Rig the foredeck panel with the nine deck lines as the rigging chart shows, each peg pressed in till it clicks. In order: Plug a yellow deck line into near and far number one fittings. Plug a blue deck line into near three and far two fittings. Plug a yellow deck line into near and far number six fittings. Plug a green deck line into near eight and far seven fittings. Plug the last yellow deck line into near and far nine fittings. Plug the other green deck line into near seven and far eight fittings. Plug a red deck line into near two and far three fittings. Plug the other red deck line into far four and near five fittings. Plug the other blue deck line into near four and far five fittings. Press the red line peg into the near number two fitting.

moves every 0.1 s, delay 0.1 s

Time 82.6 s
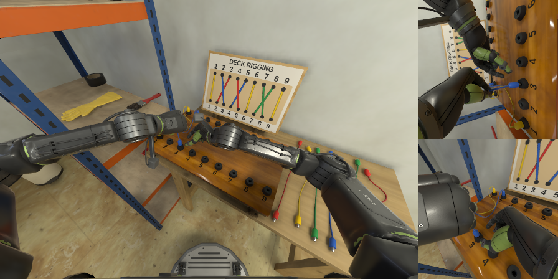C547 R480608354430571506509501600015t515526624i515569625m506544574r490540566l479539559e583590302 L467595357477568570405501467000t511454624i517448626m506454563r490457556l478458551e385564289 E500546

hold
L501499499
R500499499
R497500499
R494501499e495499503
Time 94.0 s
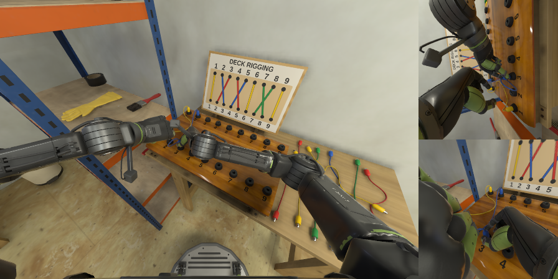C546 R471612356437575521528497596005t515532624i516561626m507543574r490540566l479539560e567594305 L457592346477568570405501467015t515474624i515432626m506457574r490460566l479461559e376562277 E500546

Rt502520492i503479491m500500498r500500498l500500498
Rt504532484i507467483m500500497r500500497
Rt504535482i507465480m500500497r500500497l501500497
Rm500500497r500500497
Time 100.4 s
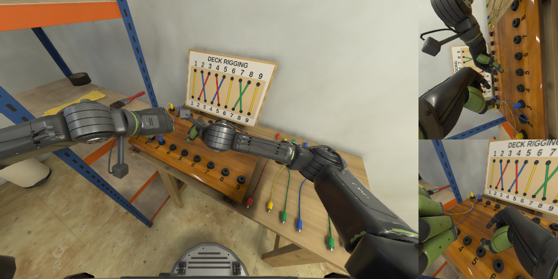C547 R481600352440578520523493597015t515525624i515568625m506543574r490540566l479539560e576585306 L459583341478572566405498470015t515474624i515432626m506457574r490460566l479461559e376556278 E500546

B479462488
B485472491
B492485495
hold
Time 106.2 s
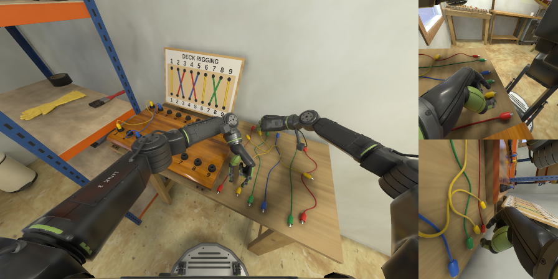C547 R571622388501571571400500501015t515525624i515568625m506543574r490540566l479539560e612575285 L525622314470573439410500544015t515474624i515432626m506457574r490460566l479461559e461578311 E500546

hold
R497501498 L501503497500499500500
R496503496 L502507495
R494507495 L503511493501499500500
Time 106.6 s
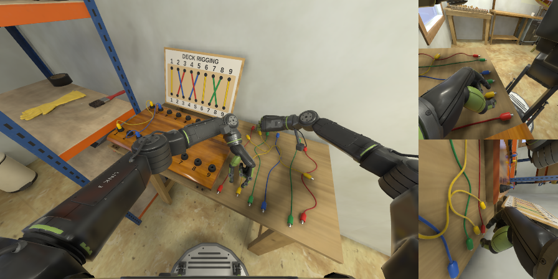C547 R571623388501571571400500501015t515525624i515568625m506543574r490540566l479539560e612575285 L525623313470573438410500543015t515474624i515432626m506457574r490460566l479461559e461578311 E500546

R494510495 L504514493501498499500
R495512497e497505501 L502515495
R498511498e497504502 L500513498
R499508499 L499509499
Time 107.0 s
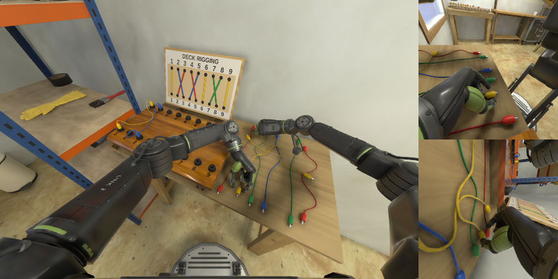C547 R569628387501571570400500501015t515525624i515568625m506543574r490540566l479539560e612576285 L527629311472573438409500542015t515474624i515432626m506457574r490460566l479461559e461582310 E500546

R499505499 L499505499
hold
hold
R499501499t501500500
R499502499
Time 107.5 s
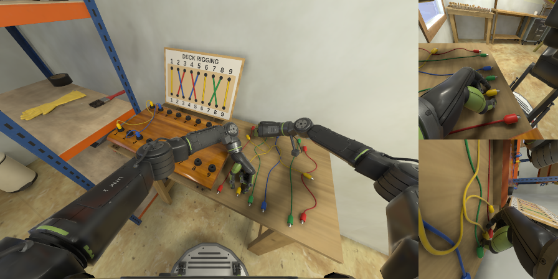C547 R569630387501571571400500501015t514525624i515568625m506543574r490540566l479539560e611577285 L527631312472573438409500542015t516475624i515432626m506457574r490460566l479461559e462583309 E500546

Lt498500500i499501499
Rt502500500
hold
Ri500500501
Rt502505500i500496500 L499500499t498495500i500503500
R501500499t501505500 L500500499500501501500t499495500i500503501
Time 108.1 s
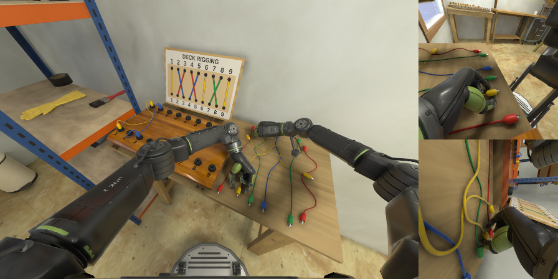C546 R569630387501571571400500501015t514525624i515568625m506543574r490540566l479539560e611578285 L527631312472573438409500542015t516474624i515433625m506457574r490460566l479461559e462583310 E500546

R503499500500499500500i501494500 L501499499t499495500i500503501
R504499500t501505500i501494500 Lt499495500i500504500
Ri501495500 Lt500496500i501506500
Rt501503500i501493499 Lt500495500i501506500
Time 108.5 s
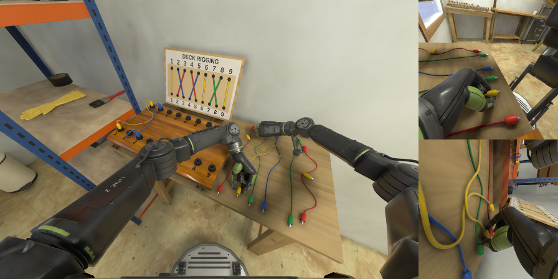C547 R570629387500570571400500500007t515531624i515564626m506543574r490540566l479539560e611578285 L527631312470573438410499543007t516469625i515437626m506457574r490460566l479461559e464582309 E500546

Rt501504500i501493500 Lt499495500i500506500
Rt500504500 Lt500495498i501505498
Rt501508498i501492497m500500499r500500499l500500499 L499499498t500486495i502514495m500500497r500499498l500499498
Rt502517494i503483493m500500497r500500497l500500497 Lt502479492i504521491r500500497l501500497
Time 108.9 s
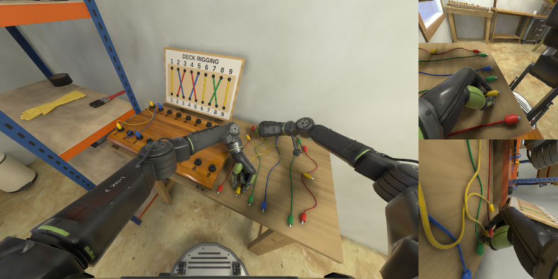C547 R570629387500570571400500500004t515533625i515560627m506543574r490540566l479539560e611578285 L527631312471573438410499543004t516467625i516440626m506457574r490460566l479461559e464582309 E500546

R499499499t503524490i505476489 L499498499t501486495i502513495m500500497r500500497l501500497
R498494497499501500500t503522491m500500497r500500497l501500497 L499493499501499500500t501490497i502510497m500500497r500500497l501499498
R496487494498503502500t502520492i504478491m500500497r500500497 L499487499503499500500m500500497r500500497l501500498
R494477492496506505500t501513496i503485495m500500497l501501498 L498479500506498499500i501510497m500500497r500500497l500500498e484485508
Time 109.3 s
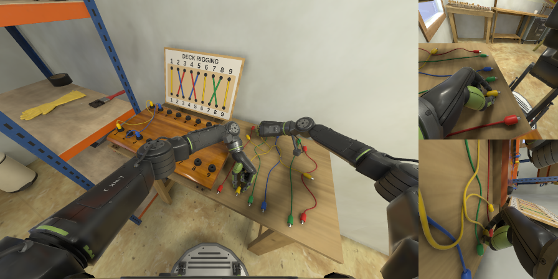C547 R570628387500571570400499502002t515535624i515559626m506543571r490540562l479539556e611577284 L527630312471574439409499542003t515466624i516441626m506457570r490460562l479460556e463582309 E500546

R491469491495508507500t501510497i502488496m500500497r500500497l500500498 L496472501508496499500i501510496m500500497r500500497l500500498
R487464492494509509500m500500497l500500498 L492469502511495500500
R483463494493510510500m500500497r500501497l500500498 L488470504513495500500m500500497r500499497l500499498
R481465497492512511500t501511497m500500497l500501498e502478503 L484473506514495500500
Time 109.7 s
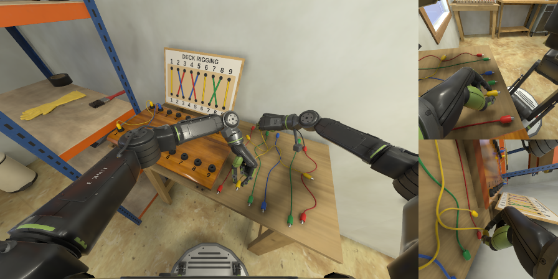C547 R566616383500577564402488514003t515534624i516559626m507544567r490540559l479540554e615571282 L526619313474582449407494536003t515467624i516441625m506456567r490460559l479460553e453575313 E500546

R479467500492512512500e499477506 L481477507514494499500m500500497l500499498
R479469501492512512500m500501497r499501499l500501499e497481507 L480479507514494499500e468476502
R478469501492512511500 L480479507514494500500t502489497m500499498r500499499l500499499
R478470501492512511500 L480480507515494500500
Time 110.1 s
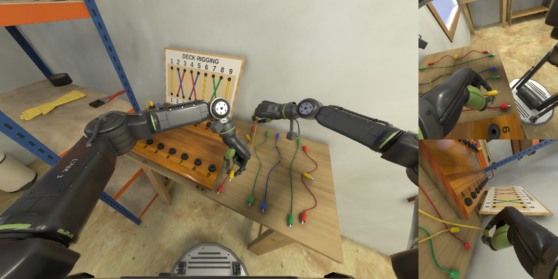C547 R557603383496583555409474533003t515533624i516559626m507544564r490541557l478541552e615562284 L518609317479591465404488526003t515467624i516441625m507456564r490459557l478459551e438565316 E500546

R479469501492512512500r500501499l500501499 L480481506515494500500t502488496i501511496m500499499r499498499
R478470500492512512500 L481481506514494500500
R479471501492512511500 L481481506514494500500t502486495i502513495
R478475502492512511500e489480510 L480484507514495500500t502488496i502511496
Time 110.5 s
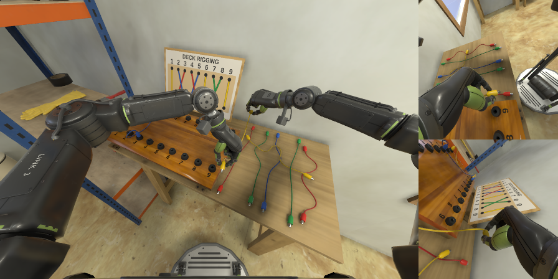C547 R548591384490588546423464552003t515533624i516559626m507545563r490542556l478542551e613554287 L510602321481597484402483514003t516466624i516441625m507455563r490457556l478458551e426555314 E500546

R478480502492512512500e489481509 L479487508514495499500t501490497i501510497
R478486503492512512500e488487510 L479492508513495500500
R479492503492512512500e488490510 L479496508512496500500
R479497504492512512500e487493511 L479499508511496500500t501489496i502512496
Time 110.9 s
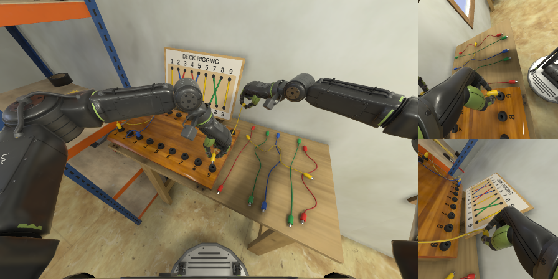C547 R539583386482590538440459569003t515533624i516559626m507545563r490542556l478542551e609546291 L502597326482598503402482503004t516466624i516440625m507455563r490457556l478458551e416548311 E500546

R479499504492512512500e487497511 L479500508511495500500t501490497i502511497
R479500504492512511500e486500512 L479500508511495500500
R479501504492512511500e486502512 L479501508511496500500
R479500504493512512500e486505512 L479501508511496500500
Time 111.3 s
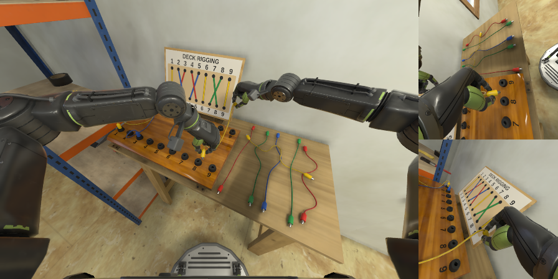C547 R530583388472591532460459582003t515533624i516559626m507545563r490542556l478542551e604544295 L493597331482597518402483493004t516466624i516441626m507455562r490457556l478458551e406547306 E500546

R479501504492512512500 L479501508511496500500
R480501504492512512500 L479501508511496500500
R479500504492512512500 L479501509511496500500e482499487
R480500504492512512500 L479501509511495500500
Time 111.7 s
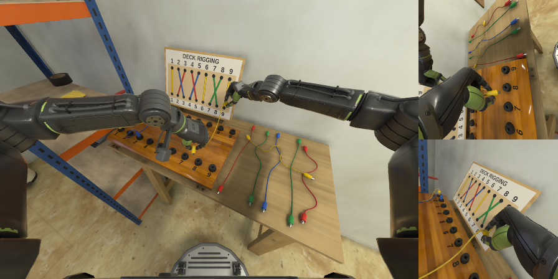C547 R521584390461588527483464592003t515533624i516559626m507545563r490542556l478542551e598546300 L484598335481593533402485484004t516466624i516441626m507455562r490457556l478458551e398547301 E500546

R480501503492512511500 L480500508511495500500
R480501503493512511500 L480502508511496500500
R480502504493512512500 L480502508512496500500
R480507504492512512500e480509511 L480504508512495500500
